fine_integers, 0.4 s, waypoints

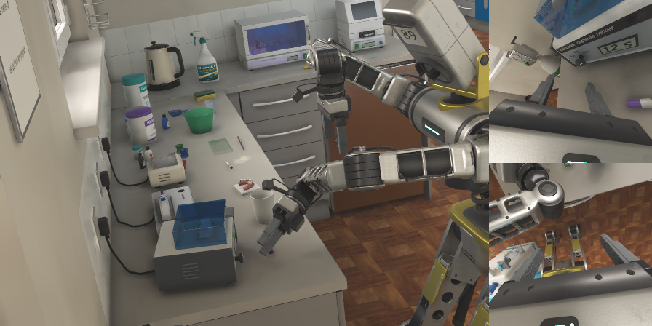R 315 -133 1127, 0 0 -100, 0 -100 0, 110. L 554 -15 940, 76 44 -48, -12 -64 -76, 60. Camera 763 1401 1728, -12 -92 -37, -97 19 -14
31461,-13284,112670,-31391,44,21,11000,55423,-1453,94030,-21409,5832,-9225,6017

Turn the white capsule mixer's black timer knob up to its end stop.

31454,-13268,112640,-31397,48,21,11000,52711,-1090,96923,-22734,5444,-9614,6017
